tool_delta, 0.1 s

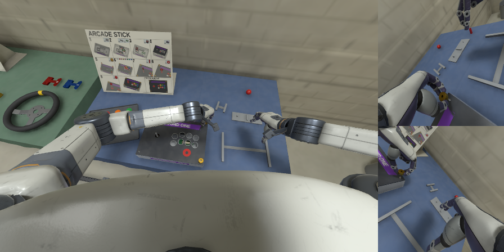R 319 565 282, 0 100 0, -19 0 98, 95, tips 15 -9 124, 23 101 126, 6 102 126, -10 40 66, -21 39 60. L 87 620 356, 0 100 0, -63 0 -78, 17, tips 15 -31 124, 24 -63 125, 6 -63 125, -10 -43 56, -22 -42 51. Base. Head -3 62. Camera 728, 0 88 47, 100 0 0

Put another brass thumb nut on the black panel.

R500500500500500500499t500500500i500502500m500500500r500500500l500500500 L500500506500500500485t502487496i499506498m500506498r500501500l501500500 B500500500
